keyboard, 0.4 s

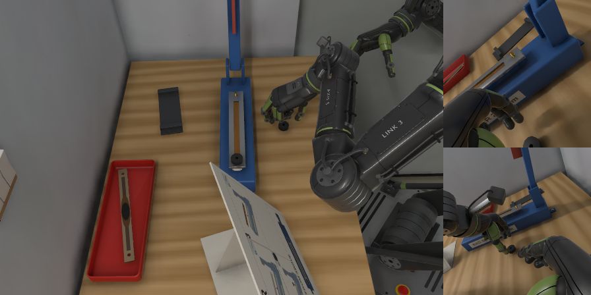R 331 706 809, -24 47 -85, -94 10 32, 96, tips 15 -12 123, 21 106 124, 4 106 125, -13 107 122, -28 104 102. L 125 793 740, 0 100 1, 100 0 -2, 52, tips 15 -14 124, 24 -80 125, 6 -80 125, -10 -40 66, -22 -39 59. Base. Camera 839, -4 78 63, 100 5 0

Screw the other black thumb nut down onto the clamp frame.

L> a1 f13 q1 x9 thumb 0 -5 0 index 0 5 0 middle 0 5 0
